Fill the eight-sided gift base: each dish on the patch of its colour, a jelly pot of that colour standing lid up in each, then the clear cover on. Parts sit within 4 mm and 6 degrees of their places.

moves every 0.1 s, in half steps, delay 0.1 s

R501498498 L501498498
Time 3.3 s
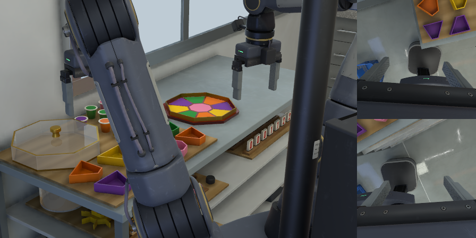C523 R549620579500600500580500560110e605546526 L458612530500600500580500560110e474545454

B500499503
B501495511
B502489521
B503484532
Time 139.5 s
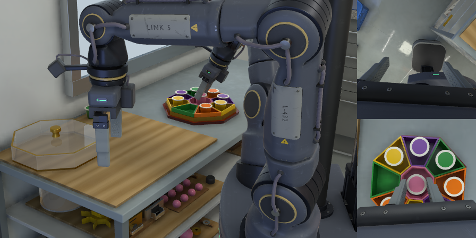C523 R519662687462591518543500590039e551555621 L472612480501600500506500600110e543545449

R501500498
R501506498
R500510500
R500510500
R501506498500500500510
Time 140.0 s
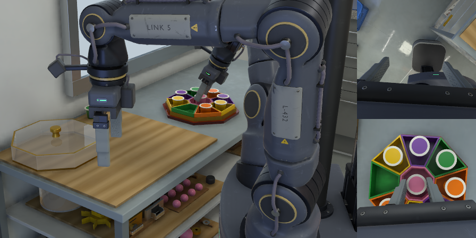C523 R519664687462591518543500590039e551555622 L472612480501600500506500600110e543545449

R501502498500500500508
hold
hold
R501488498502500501503
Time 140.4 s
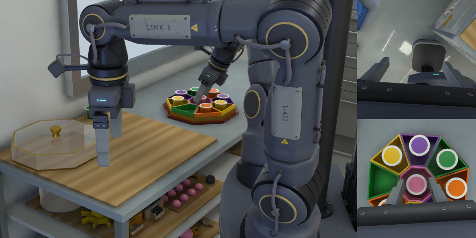C523 R519665687462591518543500590047e550556622 L472612480501600500506500600110e543545449

R500474497
R485466493500502500500
R461466485
R431474478500504500500
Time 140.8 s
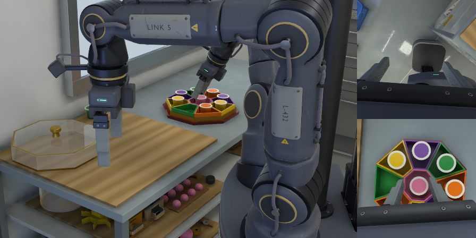C523 R516660686462591518543500590052e551554620 L472612480501600500506500600110e543545449

R402488467500506500500
R382496463500506500500
R374498461500506500500
R374498461500506500500
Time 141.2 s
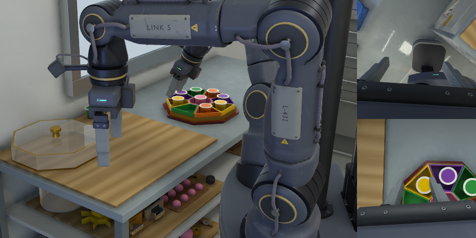C523 R494658679463591520547500588052e547553617 L472612480501600500506500600110e543545449

R373498458500506500500
R373498458502508501500
R376498461502508501500
R376498461500506500500
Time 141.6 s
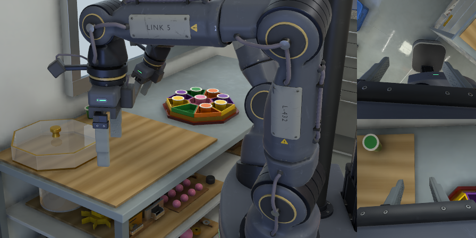C523 R465658670464591522551500586052e532555615 L472612480501600500506500600110e543545449

R376498461500506500500
R390498466500506503500
R413500472500506503500
R443506482
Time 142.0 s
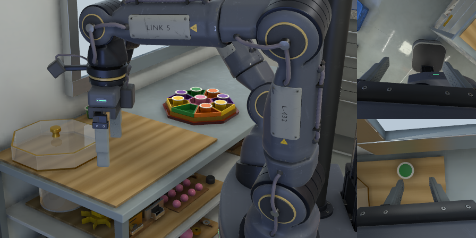C523 R440658663465591523555500584052e515562609 L472612480501600500506500600110e543545449

R473514489
R492514497500500500500
hold
R501500498
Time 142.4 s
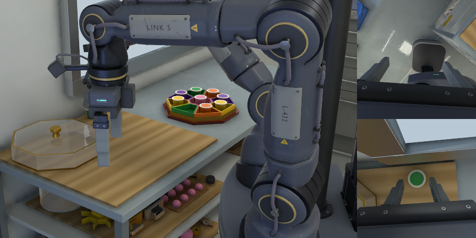C523 R434660661465591524556500583052e508566607 L472612480501600500506500600110e543545449

hold
hold
R500502500
R498508503
R495518506
